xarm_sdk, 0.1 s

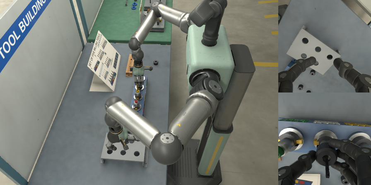R 420 -254 145, 1 1 -100, -13 99 0, 33, tips 0 -23 145, 23 17 145, 0 28 147, -23 17 145. L 453 350 315, 1 0 -100, 85 52 1, 32, tips 0 26 145, 23 -103 129, 0 -24 146, -23 -102 129. Base. Camera 259 892 1346, 9 -65 -75, -99 -9 -5
right.set_servo_cartesian([420.2, -254.0, 144.7, 179.8, 0.6, -172.8])
right.set_gripper_position(220)
right.move_thumb(0.0, -22.8, 144.8)
right.move_index(23.0, 16.7, 144.9)
right.move_middle(0.0, 27.6, 147.0)
right.move_ring(-23.0, 16.7, 144.8)
left.set_servo_cartesian([452.6, 349.8, 315.4, 179.6, 0.4, 121.4])
left.set_gripper_position(214)
left.move_thumb(0.0, 25.9, 145.0)
left.move_index(23.0, -102.9, 128.7)
left.move_middle(0.0, -23.6, 146.4)
left.move_ring(-23.0, -102.2, 129.4)
base.move(0.0, 0.0, 0.0)

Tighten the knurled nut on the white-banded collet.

right.set_servo_cartesian([418.9, -253.5, 145.1, 179.6, -0.1, -199.8])
right.set_gripper_position(120)
right.move_thumb(0.0, -11.5, 141.4)
right.move_index(23.0, 16.8, 144.7)
right.move_middle(0.0, 15.1, 144.0)
right.move_ring(-23.0, 17.1, 144.7)
left.set_servo_cartesian([452.4, 349.8, 315.3, 179.7, 0.4, 121.5])
left.set_gripper_position(218)
left.move_thumb(0.0, 25.8, 145.0)
left.move_index(23.0, -103.3, 128.2)
left.move_middle(0.0, -23.7, 146.4)
base.move(0.0, 0.2, 0.0)
